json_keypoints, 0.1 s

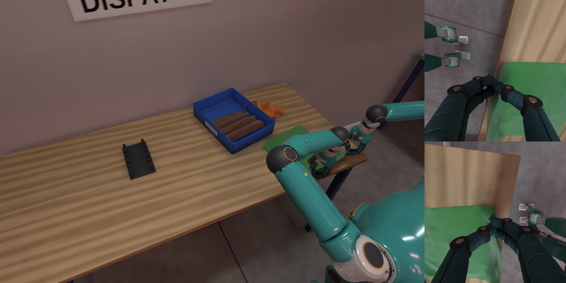R 400 -279 82, 7 0 -100, -100 -2 -7, 0, tips 0 -6 145, 12 0 145, -12 5 147. L 399 -43 85, 8 1 -100, 100 2 8, 0, tips 0 6 144, 12 -8 145, -12 -8 145. Base. Camera 80 703 977, 57 -38 -72, -55 -84 1
{"right": {"points": [391.3, -279.2, 202.0, 410.3, -278.8, 83.0, 390.3, -279.2, 81.6], "thumb": [0.0, -5.7, 145.1], "index": [11.5, 0.1, 144.9], "middle": [-11.5, 5.4, 147.3]}, "left": {"points": [389.6, -43.5, 204.7, 409.3, -42.4, 85.9, 389.3, -42.9, 84.3], "thumb": [0.0, 6.5, 143.9], "index": [11.5, -8.3, 144.8], "middle": [-11.5, -8.0, 145.5]}, "base": [0.0, 0.0, 0.000]}

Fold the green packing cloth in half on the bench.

{"right": {"points": [374.4, -278.3, 185.1, 391.9, -278.4, 65.9, 371.9, -278.8, 64.7], "thumb": [0.0, 1.4, 141.7], "index": [11.5, -1.8, 144.3], "middle": [-11.5, -2.3, 144.0]}, "left": {"points": [373.3, -43.8, 187.8, 391.0, -43.0, 68.7, 371.0, -43.5, 67.4], "thumb": [0.0, 2.6, 142.2], "index": [11.5, -6.5, 144.0], "middle": [-11.5, -3.4, 143.6]}, "base": [-0.1, -0.1, 0.000]}
